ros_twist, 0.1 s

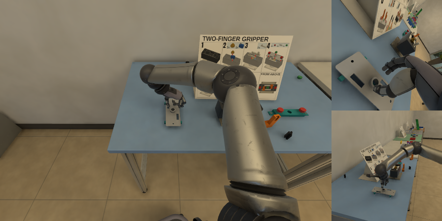R 541 -220 55, 0 0 -100, -32 -95 0, 37, tips 12 15 105, 20 64 105, 5 64 105, -9 34 55. Base. Head -20 49. Camera 125 -27 538, 62 -23 -75, -34 -94 0

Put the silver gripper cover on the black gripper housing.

twist: {linear: {x: 0.000, y: 0.000, z: 0.000}, angular: {x: 0.00, y: 0.00, z: 0.00}}
gripper: {position: 0.037}
thumb: {thumb_x: 0.000, thumb_y: 0.000, thumb_z: 0.000}
index: {index_x: 0.000, index_y: 0.000, index_z: 0.000}
middle: {middle_x: 0.000, middle_y: 0.000, middle_z: 0.000}
ring: {ring_x: 0.000, ring_y: 0.000, ring_z: 0.000}
cmd_vel: {linear: {x: 0.000, y: 0.000}, angular: {z: 0.00}}
head: {pan: 0.00, tilt: 0.00}
